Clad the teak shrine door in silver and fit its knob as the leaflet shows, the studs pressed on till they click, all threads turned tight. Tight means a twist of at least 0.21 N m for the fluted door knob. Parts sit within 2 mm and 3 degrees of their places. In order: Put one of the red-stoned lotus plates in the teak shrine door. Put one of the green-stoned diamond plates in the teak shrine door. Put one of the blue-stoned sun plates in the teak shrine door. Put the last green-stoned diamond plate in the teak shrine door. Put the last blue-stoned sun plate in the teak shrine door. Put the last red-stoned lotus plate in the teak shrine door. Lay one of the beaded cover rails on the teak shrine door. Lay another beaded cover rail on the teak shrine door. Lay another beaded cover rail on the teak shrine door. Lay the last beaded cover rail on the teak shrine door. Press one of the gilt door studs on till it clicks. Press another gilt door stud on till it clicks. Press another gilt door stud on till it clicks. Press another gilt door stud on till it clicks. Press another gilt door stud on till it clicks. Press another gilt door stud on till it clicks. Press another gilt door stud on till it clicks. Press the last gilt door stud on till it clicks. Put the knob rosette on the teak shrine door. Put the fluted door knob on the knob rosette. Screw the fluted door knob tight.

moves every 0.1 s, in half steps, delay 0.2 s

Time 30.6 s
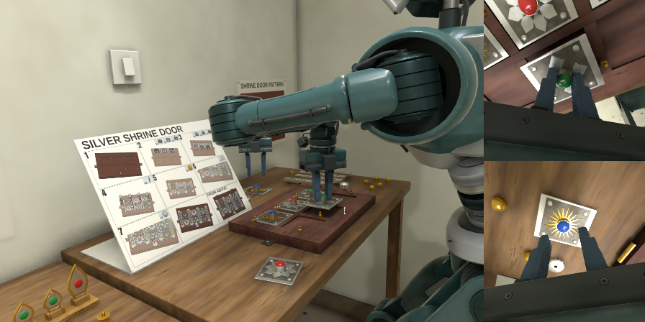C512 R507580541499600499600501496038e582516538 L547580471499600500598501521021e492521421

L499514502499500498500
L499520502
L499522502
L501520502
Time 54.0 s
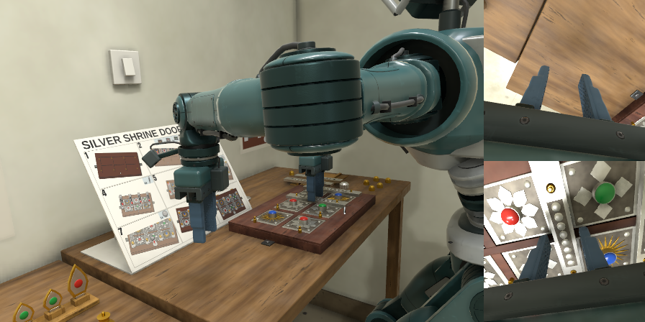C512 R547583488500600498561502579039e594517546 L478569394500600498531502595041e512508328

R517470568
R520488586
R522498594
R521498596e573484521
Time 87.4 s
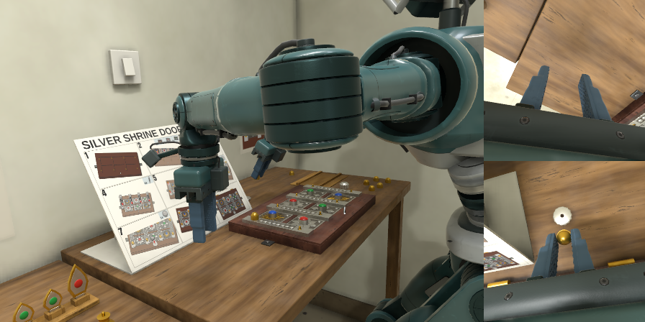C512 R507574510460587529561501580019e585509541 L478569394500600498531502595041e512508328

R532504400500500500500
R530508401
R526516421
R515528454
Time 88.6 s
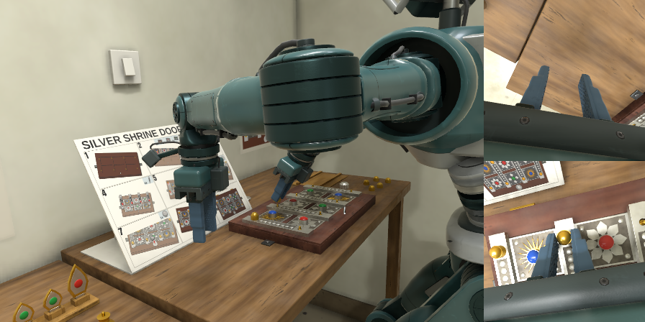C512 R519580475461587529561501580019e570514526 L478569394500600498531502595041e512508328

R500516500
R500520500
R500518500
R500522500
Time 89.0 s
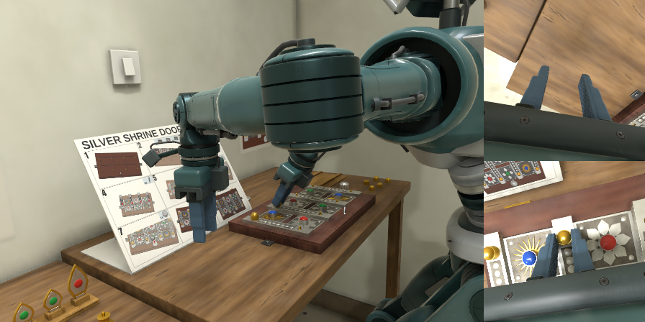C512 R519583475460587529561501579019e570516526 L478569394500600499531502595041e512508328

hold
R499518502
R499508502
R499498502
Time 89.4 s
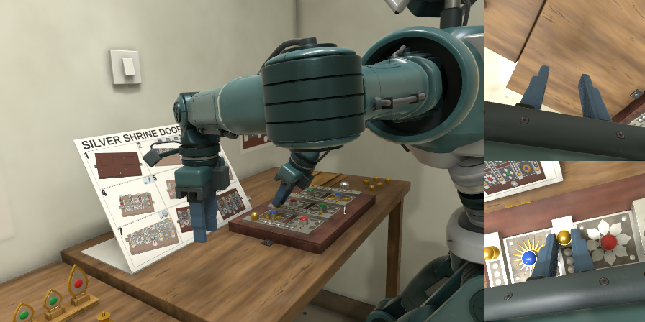C512 R519584475459586530561501579019e570516525 L478569394499600499531502595041e512508328

R498494501
hold
hold
hold
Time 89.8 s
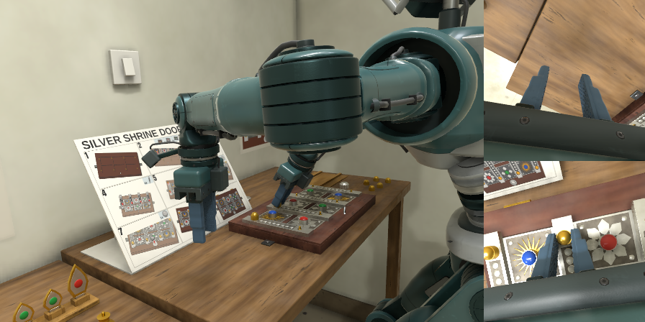C512 R519584475461588529561501580019e570516525 L478569394500600498531502595041e512508328

R498494501501500502512
hold
hold
hold
R502498499
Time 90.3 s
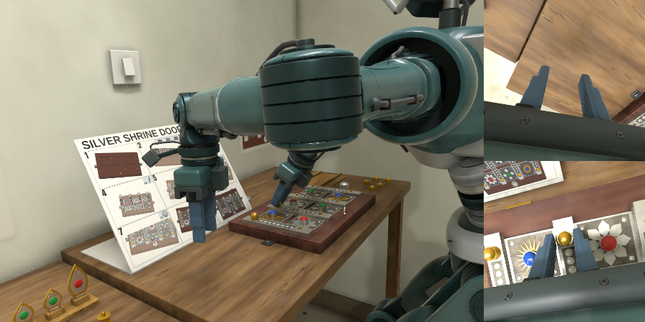C512 R518583475460587529561501579028e570516526 L478569394500600499531502595041e512508328

R502484499
R502470506500500500504
R504470528499502498500
R510478553497502497500
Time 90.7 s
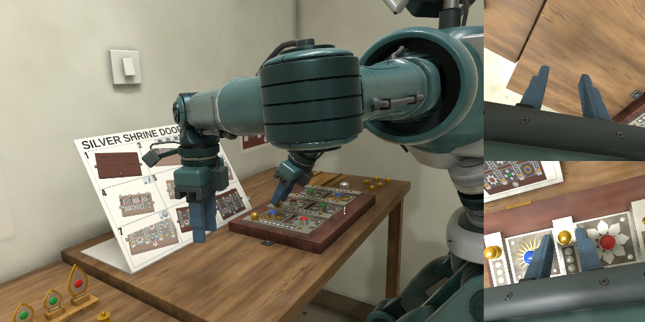C512 R519581475460587529561501580031e570515526 L478569394500600498531502595041e512508328

R515488577494504495500
R520496592494506494500
R520500599494506494500
R522500600491508492500
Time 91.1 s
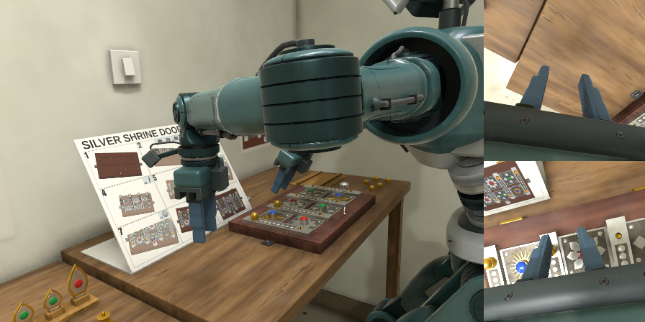C512 R521576488463589527563502578035e582510538 L478569394500600499531502595041e512508328

R522500600491508490500
R522502598491510490500
R521502596491510490500
R522502598490510488500
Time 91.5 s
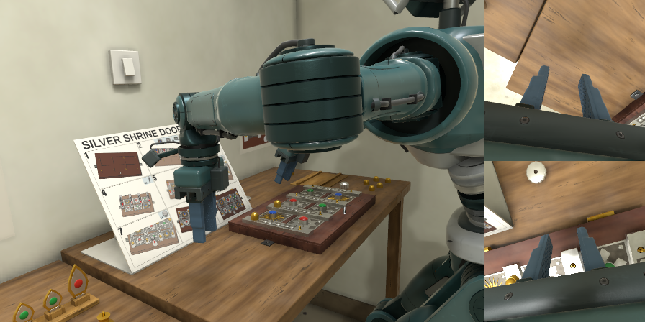C512 R526576511470593523567503574035e598508549 L478569394500600499531501595041e512508328

R522502598488510489500
R522502598488510489500
R522500598488510489500
R523500595490510488500
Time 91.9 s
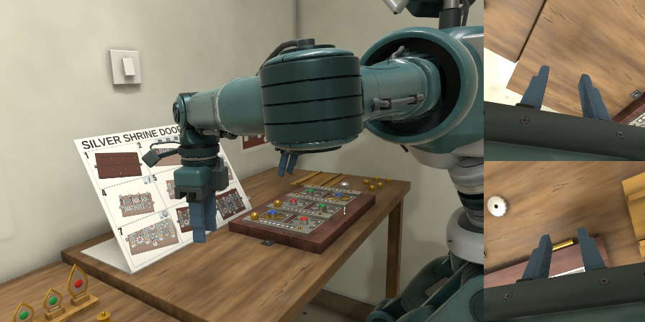C512 R531577533479596517573504568035e611508553 L478569394500600499531501595041e512508328

R523500595490510488500
R521502596491510490500
R522502598491510490500
R521500596491510490500
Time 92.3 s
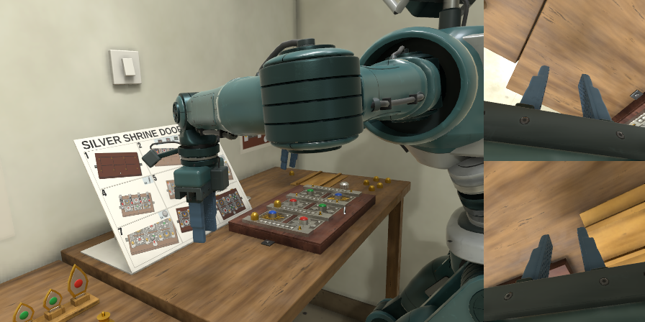C512 R536577554488599510578503562035e617509555 L478569394500600499531502595041e512508328

R519498597491508492500
R518500595491508492500
R520506592494506494500
R517514585496506495500
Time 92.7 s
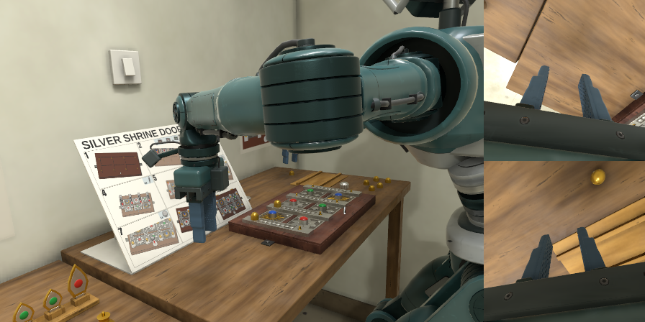C512 R541577576495600503582502557035e614510554 L478569394500600499531502595041e512508328

R511526555497504497500
R504530526499502498500
R500520508
hold
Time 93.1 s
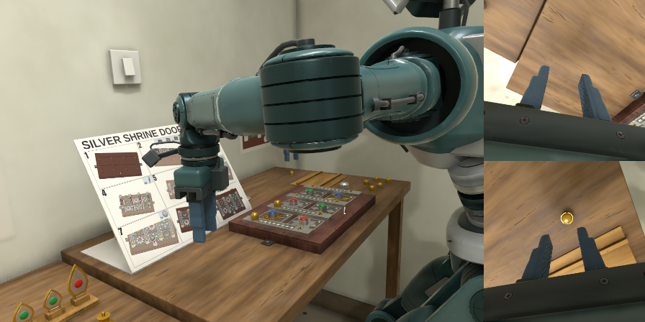C512 R544581591499600499584501554035e608514552 L478569394500600498531502595041e512508328

hold
hold
R501512502
R501524502
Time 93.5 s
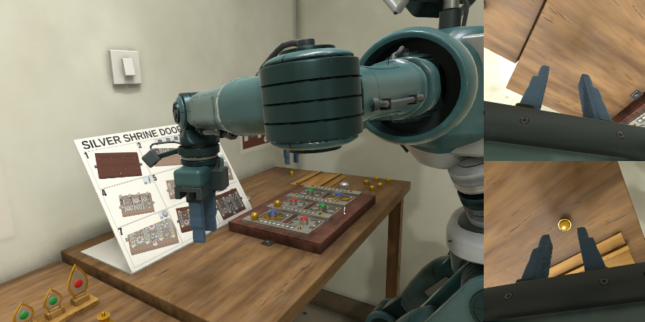C512 R545583592499600500584501553035e608514552 L478569394500600498531502595041e512508328

R498538501499500498500
R498546501
R500540500
R501526502
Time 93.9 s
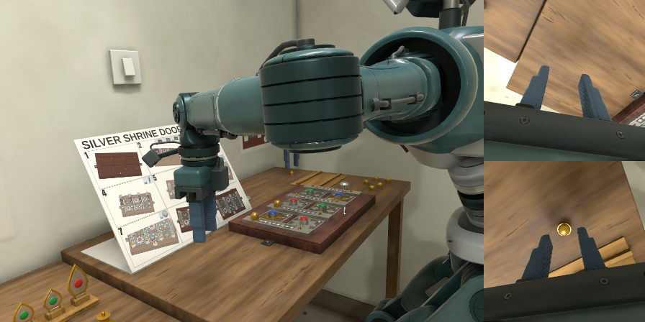C512 R544589592500600500585500553035e605518551 L478569394500600498531502595041e512508328

R501512502
hold
hold
R500500500500500500465
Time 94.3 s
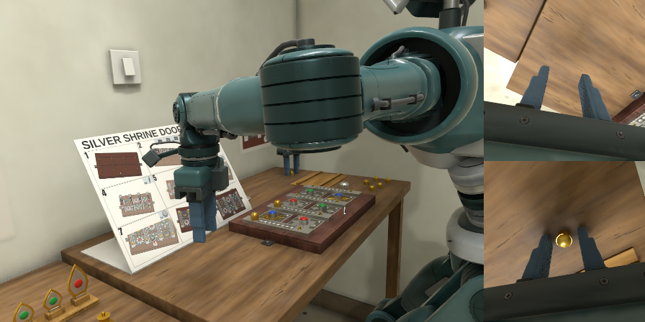C512 R545594592500600500585500553035e604520550 L478569394500600498531502595041e512508328

hold
hold
hold
hold
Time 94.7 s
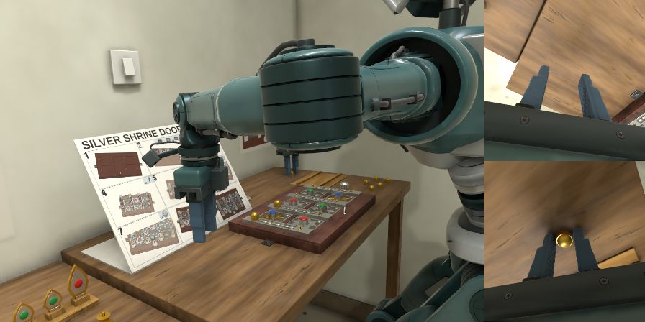C512 R545594592500600500585500553021e604520550 L478569394500600498531502595041e512508328

hold
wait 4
R500490500
R500472500
R500448492
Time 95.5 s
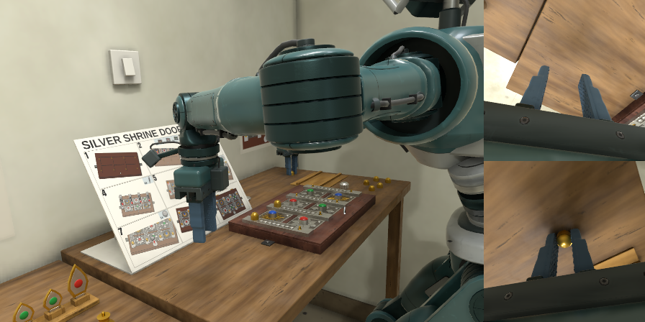C512 R545594592500600500584500553019e604520550 L478569394500600498531502595041e512508328

R499426477
R496428453
R494452426e533464513
R493478410
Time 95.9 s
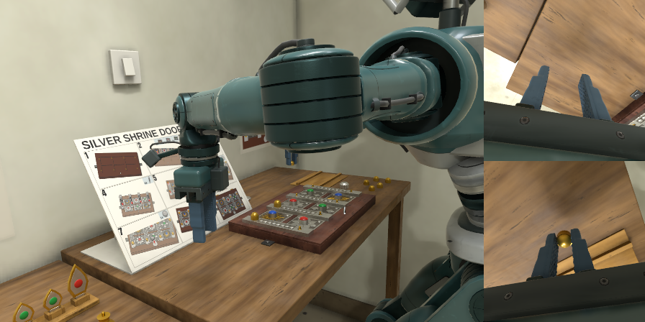C512 R544581588499600500585500553019e608514552 L478569394500600498531502595041e512508328

R491494402
R490502400
R490502399
R492502398
